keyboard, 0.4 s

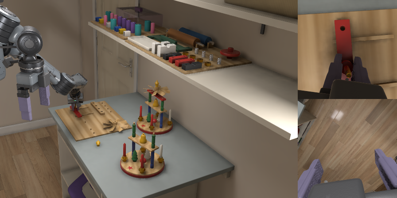R -322 460 932, 0 100 0, -23 0 -97, 94. L -446 995 2041, -11 90 42, 97 0 25, 21. Base. Camera 1043, 2 41 91, 100 -4 0

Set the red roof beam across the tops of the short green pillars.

L> d8 r54 s11 e2 x4
